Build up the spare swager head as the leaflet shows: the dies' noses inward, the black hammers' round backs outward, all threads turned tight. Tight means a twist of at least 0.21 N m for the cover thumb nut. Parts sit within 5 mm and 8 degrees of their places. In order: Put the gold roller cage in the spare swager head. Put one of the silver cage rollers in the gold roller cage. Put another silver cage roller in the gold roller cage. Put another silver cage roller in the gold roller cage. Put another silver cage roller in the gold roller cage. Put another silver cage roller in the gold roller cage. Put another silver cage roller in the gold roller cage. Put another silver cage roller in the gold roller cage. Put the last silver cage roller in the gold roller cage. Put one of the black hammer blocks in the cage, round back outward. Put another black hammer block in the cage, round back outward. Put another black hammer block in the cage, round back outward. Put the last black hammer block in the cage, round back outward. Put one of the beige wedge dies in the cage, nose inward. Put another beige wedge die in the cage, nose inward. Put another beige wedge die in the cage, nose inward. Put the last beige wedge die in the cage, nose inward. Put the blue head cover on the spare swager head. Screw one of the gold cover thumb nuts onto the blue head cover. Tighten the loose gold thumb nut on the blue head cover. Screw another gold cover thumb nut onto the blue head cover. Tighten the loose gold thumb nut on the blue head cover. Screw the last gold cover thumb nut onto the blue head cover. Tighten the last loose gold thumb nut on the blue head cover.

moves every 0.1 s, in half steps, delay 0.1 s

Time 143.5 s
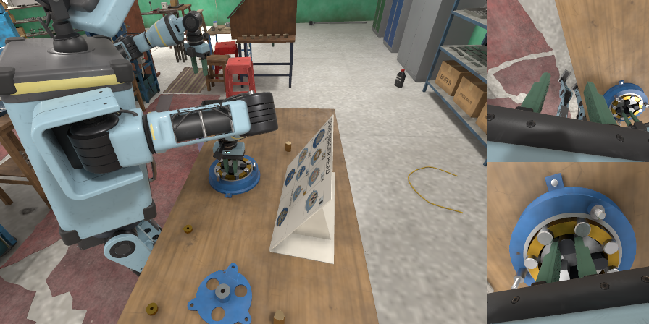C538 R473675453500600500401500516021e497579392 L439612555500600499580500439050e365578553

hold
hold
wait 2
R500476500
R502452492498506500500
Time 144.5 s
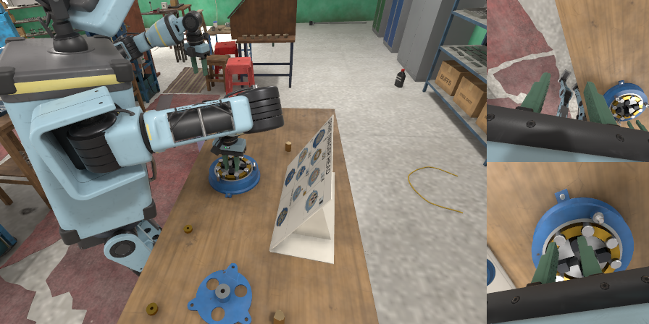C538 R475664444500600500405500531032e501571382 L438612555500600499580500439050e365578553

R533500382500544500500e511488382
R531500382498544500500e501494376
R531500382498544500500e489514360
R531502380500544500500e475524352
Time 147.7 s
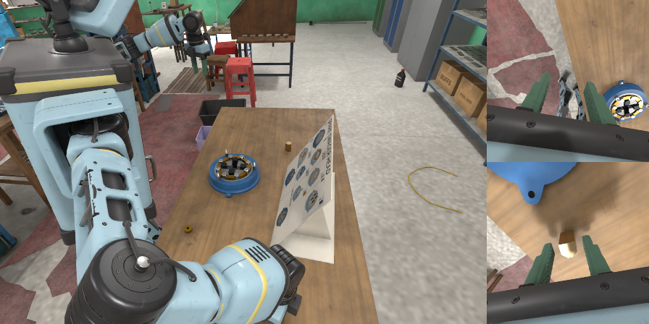C538 R505680319500600500550500587042e456576286 L439612555500600499580500439050e365578553

R498500500500500500460
R500500500500500500460
R500500500500500500460
hold
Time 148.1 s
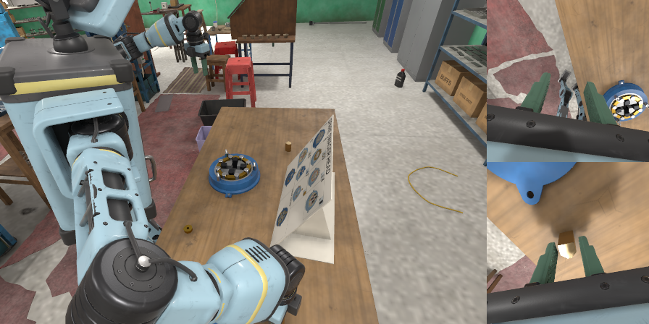C538 R505680319500600500550500587025e456576286 L438611555500600500580500439050e365578553

hold
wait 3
R500482500
R500460500
R500430500
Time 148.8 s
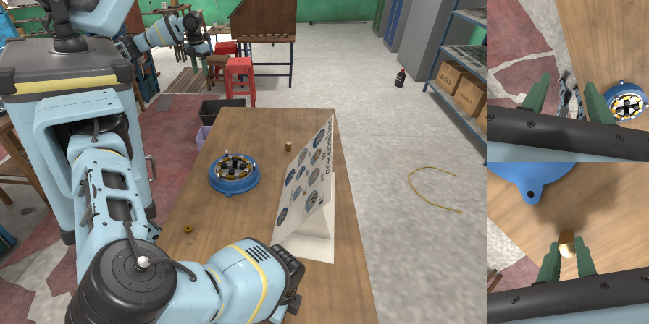C538 R505679319500600500550500587021e456576285 L439612555500600499580500439050e365578553

R498408504
R492410532500496500500e468502488
R485428566498494500500
R477458594498494500500
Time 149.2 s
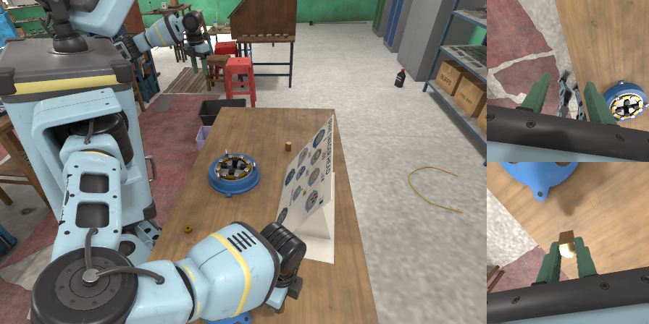C538 R505661322500600501549499587021e447575282 L438611555500600500580500439050e365578553

R471484612500492502500
R471498618500492502500
R469500620502492500500
R469500620502492500500
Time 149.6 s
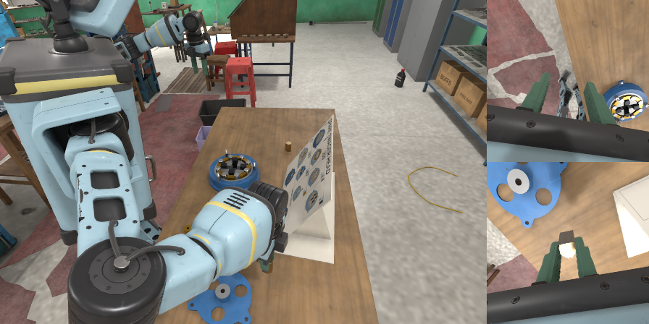C538 R499656345500600499544501590021e458575286 L439611555500600500580500439050e365578553

R469500620502492500500
R469500618500492500500e595502579
R469498618500492500500e593500591
R471496620502492500500e589500605
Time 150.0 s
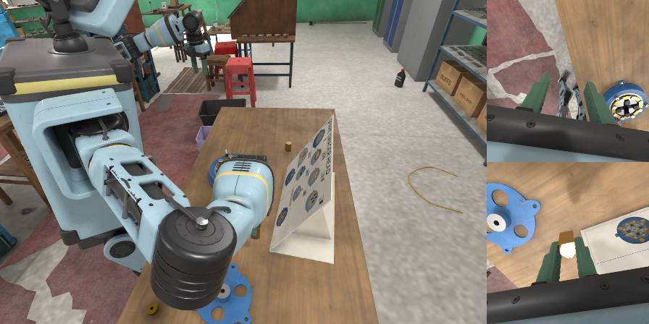C538 R493656371500600500539500592021e477576300 L439611555500600500580500439050e365578553

R469502618502492502500
R469500616500492500500
R469496618500492500500
R469498620502494500500
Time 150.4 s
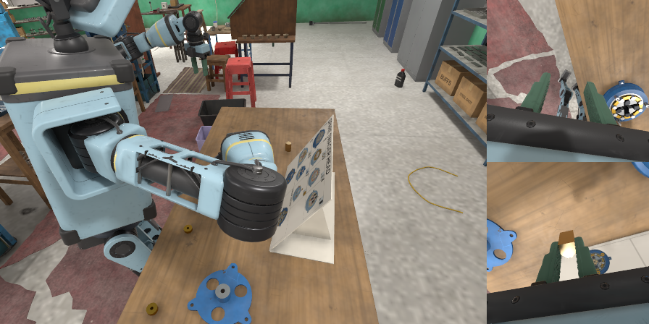C538 R487656397500600499533501594021e495577325 L439611555500600500580500439050e365578553

R469500618502494500500e533506628
R469500616502492500500e521504630
R469498618500492500500
R469498618500492500500
